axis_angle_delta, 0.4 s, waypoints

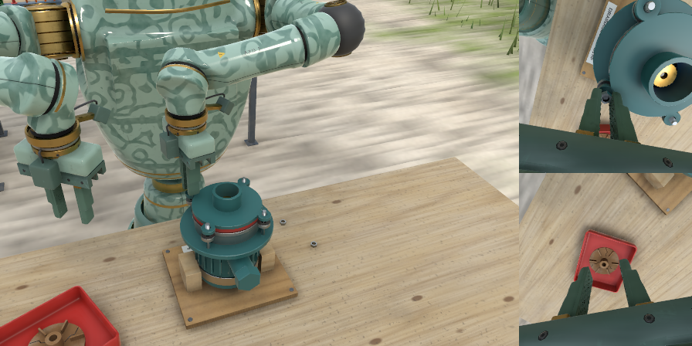R 458 -254 241, -1 0 -100, 61 79 -1, 36. L 406 -54 203, 1 -1 -100, 99 16 1, 12. Base. Camera 1072 -221 720, -74 34 -58, 39 92 4

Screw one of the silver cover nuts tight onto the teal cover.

right position: 0.0 0.0 0.0; rotation: -0.04 -0.99 -0.10 0.1
left position: 0.0 0.0 -0.3; rotation: 0.02 0.00 -1.00 53.9; gripper: 0.0
base: 0.0 0.0 0.0
